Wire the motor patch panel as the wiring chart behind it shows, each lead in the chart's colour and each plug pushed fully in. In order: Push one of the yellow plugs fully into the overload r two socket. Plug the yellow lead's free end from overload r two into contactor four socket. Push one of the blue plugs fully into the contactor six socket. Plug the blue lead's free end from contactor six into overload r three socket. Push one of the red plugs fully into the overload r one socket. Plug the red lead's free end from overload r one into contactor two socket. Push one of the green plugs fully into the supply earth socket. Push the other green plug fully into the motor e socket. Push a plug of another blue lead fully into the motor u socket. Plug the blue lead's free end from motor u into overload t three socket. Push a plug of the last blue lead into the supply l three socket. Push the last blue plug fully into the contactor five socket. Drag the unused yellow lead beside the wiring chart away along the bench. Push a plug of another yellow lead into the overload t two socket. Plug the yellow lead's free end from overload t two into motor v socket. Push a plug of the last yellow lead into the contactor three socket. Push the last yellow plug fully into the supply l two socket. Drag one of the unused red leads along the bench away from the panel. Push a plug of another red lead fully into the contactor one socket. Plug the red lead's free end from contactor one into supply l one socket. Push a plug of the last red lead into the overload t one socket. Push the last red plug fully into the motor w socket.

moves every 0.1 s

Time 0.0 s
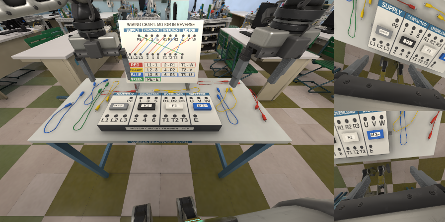C547 R563549323500600500599500515110e613494272 L453556339500600500599500515110e406511285 E492547

hold
R500497500 L500497500
R500490500e500491500 L500490500e500491500
R500483500e500482500 L500483500e500482500
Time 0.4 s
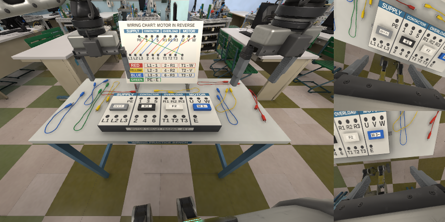C547 R563548323500600500599500515110e613494272 L453555339500600500599500515110e406511285 E492547

R500481500e500478500 L500480500e500479500
R500485500e500483500 L500485500e500483500
R500491500e501491500 L500492500
hold
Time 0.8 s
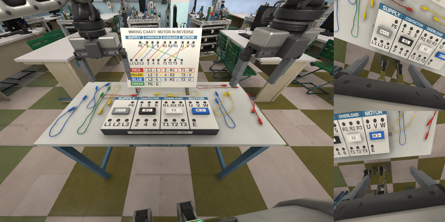C547 R563549323500600500599500515110e613494272 L453556339500600500599500515110e406511285 E492547

hold
hold
hold
L495501498
L488503494
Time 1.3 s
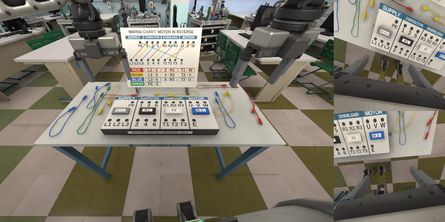C547 R563549323500600500599500515110e613494272 L453556339500600500599500515110e405511285 E492547

L476508489
L466511485
L457514481
L452516478
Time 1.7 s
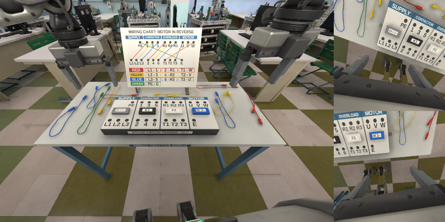C547 R563549323500600500599500515110e613494272 L439560332500600500599500515110e394514276 E492547

L450517477
L450517477
L450517478
L450517478
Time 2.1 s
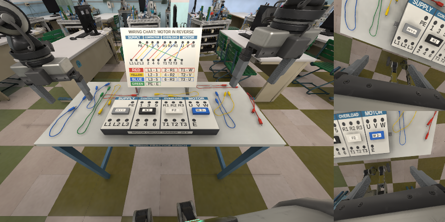C547 R563549323500600500599500515110e613494272 L420567324500600500599500515110e382521260 E492547

L451517477e482511463
L452516478e485509463
L456511480
L462506483
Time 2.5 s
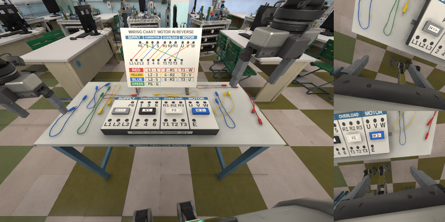C547 R563549323500600500599500515110e614494272 L398574313500600500599500515110e375526245 E492547

L473500488
L484495493
L494493498
L498495500
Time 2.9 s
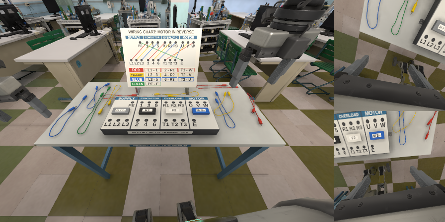C547 R563549323500600500599500515110e613494272 L390573309500600500599500515110e374527239 E492547

L500497500
hold
hold
hold
hold
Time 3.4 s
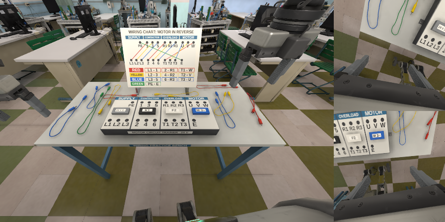C547 R563549323500600500599500515110e613494272 L390572309500600500599500515110e374527240 E492547

R502500500
R505499501501501500500
R508499501501503500500
R511498501501504500500e503500492
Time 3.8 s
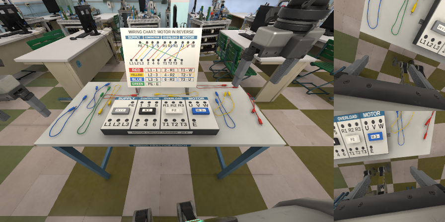C547 R565549324500600501599500512110e615495271 L390572309500600500599500515110e374527240 E492547

R514498501501504500500e504500489
R517498501502504501500e506502488
R520498501502506501500e508504487
R522498501502506501500e508505486
